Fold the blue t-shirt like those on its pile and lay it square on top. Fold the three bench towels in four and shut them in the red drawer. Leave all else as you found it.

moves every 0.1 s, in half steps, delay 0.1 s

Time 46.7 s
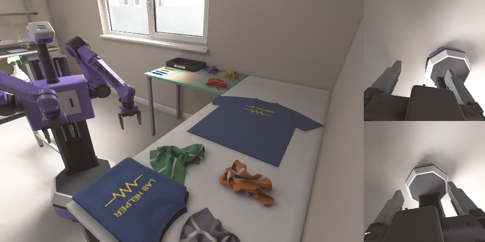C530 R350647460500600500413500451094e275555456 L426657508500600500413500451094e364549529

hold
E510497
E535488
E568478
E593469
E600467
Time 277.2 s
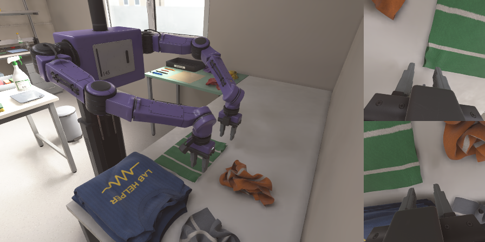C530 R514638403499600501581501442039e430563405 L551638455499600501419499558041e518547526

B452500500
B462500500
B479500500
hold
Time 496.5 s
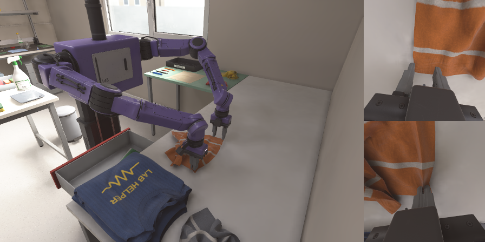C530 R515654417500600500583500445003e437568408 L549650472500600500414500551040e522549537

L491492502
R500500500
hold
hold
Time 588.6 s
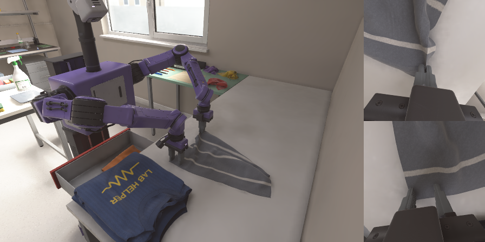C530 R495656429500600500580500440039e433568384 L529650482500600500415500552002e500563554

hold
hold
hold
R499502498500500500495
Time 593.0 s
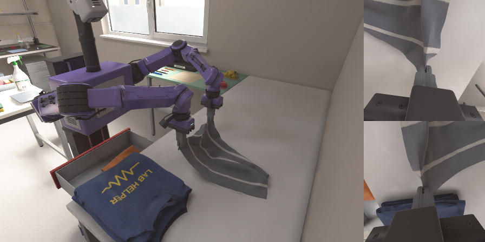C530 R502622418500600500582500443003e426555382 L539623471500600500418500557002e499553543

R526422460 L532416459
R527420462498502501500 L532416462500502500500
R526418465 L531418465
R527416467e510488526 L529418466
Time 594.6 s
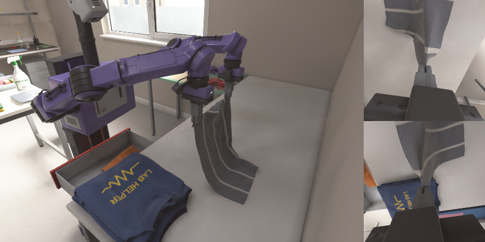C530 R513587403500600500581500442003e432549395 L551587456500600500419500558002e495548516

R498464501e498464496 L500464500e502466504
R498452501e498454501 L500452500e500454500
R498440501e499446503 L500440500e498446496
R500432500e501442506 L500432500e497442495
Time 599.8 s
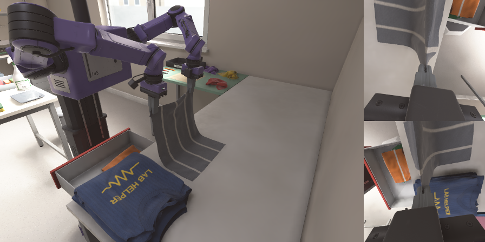C530 R471596434492600506581510442003e419513374 L509596488492600505419491558002e495515563

R457544530507500508500 L456544531507500508500
R460536527506500506500 L463538527505500509500
R470528521505500504500 L472528520504500507500
R478520514503500505500 L480520513
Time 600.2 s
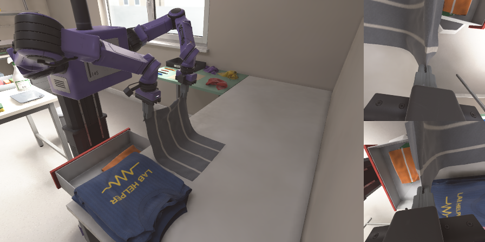C530 R463604439488599509581515443003e421516374 L502604493488599509420485558002e495518565

R489512509502500504500 L489512509
hold
L498500501
hold
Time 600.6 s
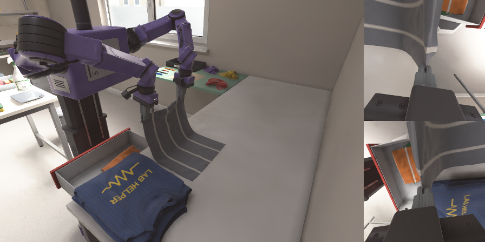C530 R461606441486599510580517443003e422517375 L500606495486599509420483557002e495518566

hold
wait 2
R508500493 L508502493
R520502487498500496500 L518504488499500498500
R535508476497500495500 L533508477497500495500
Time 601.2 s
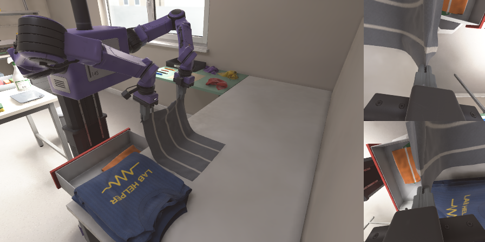C530 R462606440487599510580517443003e422517375 L500606494487599509420484558002e495518564

R546514468493500492500e504512500 L546512468493500492500e514508476
R554518461492500490500 L556518460492500490500e518512470
R559522458492500490500 L561524457492500490500e519514464
R561528457492500490500 L561528457492500490500e520516462
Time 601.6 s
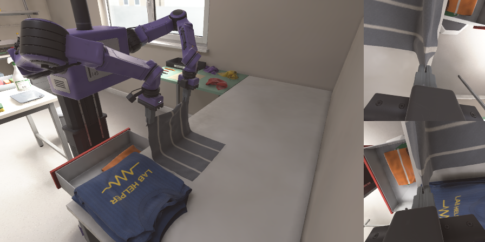C530 R470608435491599507581511442003e423520375 L509608489491599506419489558002e498519559

R560534456495500491500 L558532457492500490500
R557542459495500491500 L556540457493500492500
R556548460496500493500 L555548458496500493500
R552554462496500493500 L554554461496500493500
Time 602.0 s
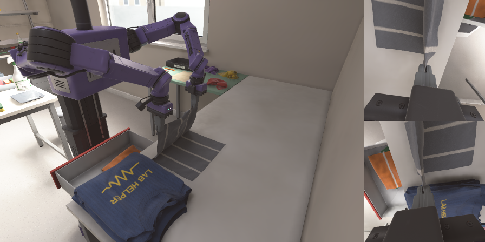C530 R481615427496600504581505442003e426525376 L519615481495600503419495558002e502523550

R550558463496500493500e521544509 L550558463496500493500
R546560468496500493500e517548506 L548560467494500494500
R543560470 L544560469494500494500
R541560471498500496500 L541560471
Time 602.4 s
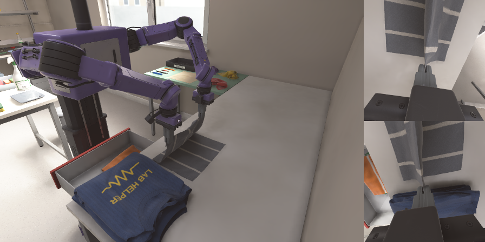C530 R490625421499600501581502442003e429533377 L528625475499600501419498558002e505529542

R537560473 L537560473
R535560476 L534562474e508550457
R531560478499500498500 L533562477
R530558479 L530560479
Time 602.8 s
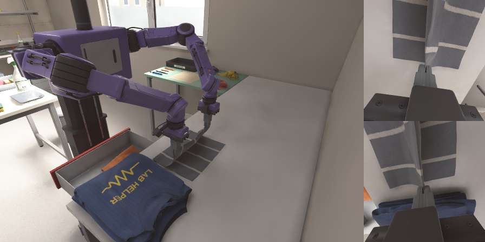C530 R496636416500600501582501442003e433541380 L535636470500600500419500558002e506537534

R526556481e512550518 L526556481
R524552482 L524552482
R521548484 L523546483
R520540487 L520540487
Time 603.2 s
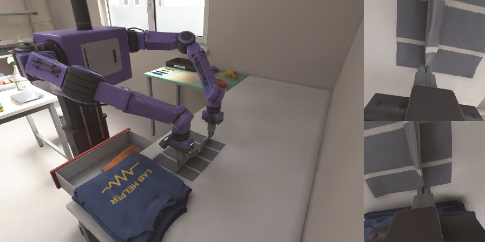C530 R501646413500600500582500442003e435549384 L540646466500600500419500558002e506545527

R517532489 L515534490
R512524493 L510526492
R506516494 L509516495
R504508498
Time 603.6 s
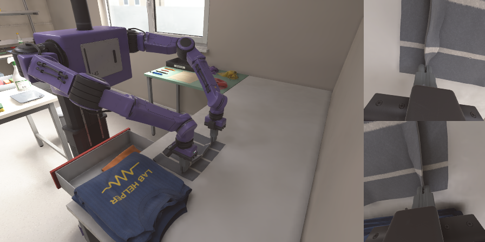C530 R504652411500600501581500442003e436554387 L542652465500600500419500558002e505549523

L502502499
hold
R500500500
hold
L500500500
R500500500500500500510 L500500500500500500510
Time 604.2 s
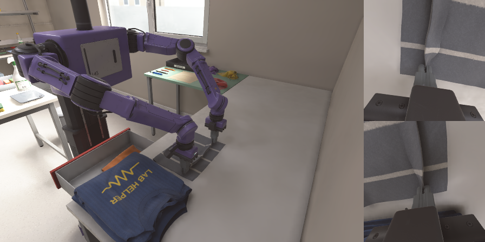C530 R504652411500600500582500442003e436554387 L543652464500600500419500558002e505550523

R500500500500500500504 L502500499500500500504
R502502499500500500497 L502502499
R505502497 L503502496500500500506
R506504494500500500508 L504504495500500500514
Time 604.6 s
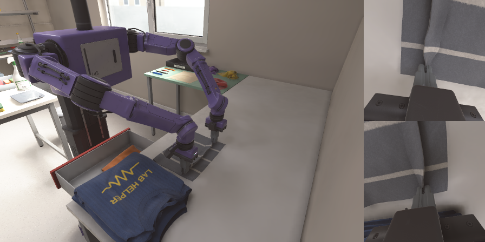C530 R505653410500600500581500442009e436554387 L543653464500600500419500558008e505550522

R508504493 L508504493
R508506493500500500505 L510506492500500500505
R511504491499500498500 L513504491499500498500
R515504490498500496500 L517504489
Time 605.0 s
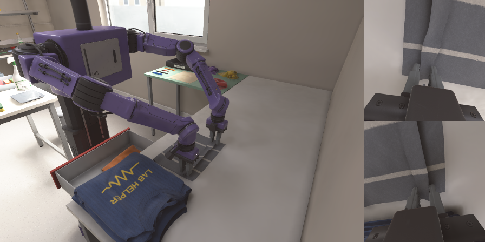C530 R506654409500600501581500442022e437556389 L544654463500600500419500558022e505552520

R521502484495500496500 L520502487497500495500
R524500482495500496500 L524500482497500495500
R528498480494500494500 L527498478494500494500
R530498479496500493500 L529498477494500494500
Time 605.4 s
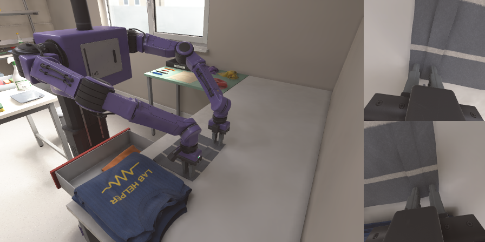C530 R510654407502600498581497442022e438557391 L548654460502600498419503558022e504554517

R530498479495500491500 L527498478493500492500
R530498479496500493500 L528498480495500491500
R524494482494500494500 L525494484496500493500
R520490487495500496500 L521488484497500495500
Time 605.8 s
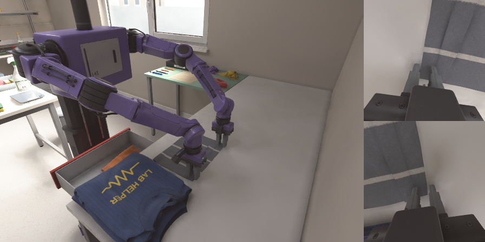C530 R515654403507600496581492442022e439558394 L553654457507600495419508558022e502556514

R511482491e498494496 L511480491
R504474498e494486485 L503474496e503486514
R498474501 L499476503
R496480502 L497480504
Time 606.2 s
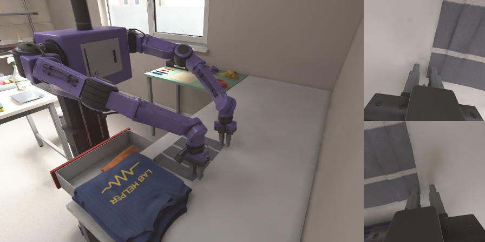C530 R517650402508599494581490442022e438556392 L555650455508599494419510558022e503554515

R498488501 L498488501
hold
R500498500
hold
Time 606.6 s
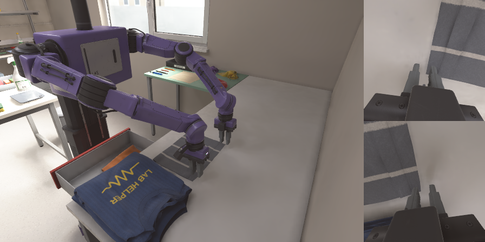C530 R517648402508599494581490442022e438555392 L555648455508599494419510558022e503553516

hold
hold
R491490505503500501506 L490490508501500502506
R483482511504500503510 L482482512502500504510
R476474515505500504500 L477474517504500507500
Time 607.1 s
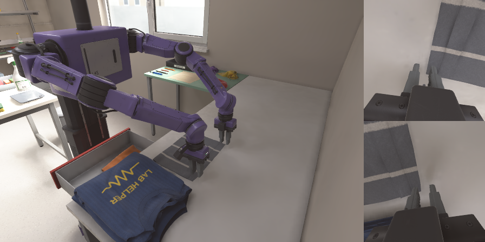C530 R516647402508600495581490442032e438554390 L554647456508600494419510558032e504551517

R474474519504500507504 L474474519506500506504
R473472517505500509500 L477472520507500508500
R474474519505500509504 L474474519507500508504
R476474518507500508500 L476474518505500509500
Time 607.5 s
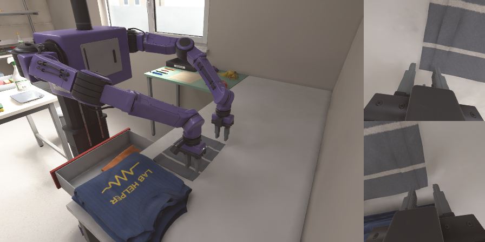C530 R511643405504600497581495442040e437549387 L550643459504600497419505558040e505546521

R477476517506500506500 L476476515504500507500
R483482511 L483482511
hold
R498498501501500502500 L496498502
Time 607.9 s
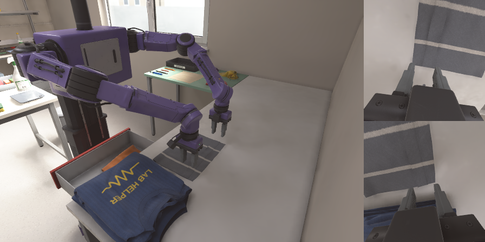C530 R508639408501600500582499442040e436546385 L546639462501600499419501558040e506543524

R500500500
hold
R499500503500500500497 L498500501500500500497
R501506511 L491506496
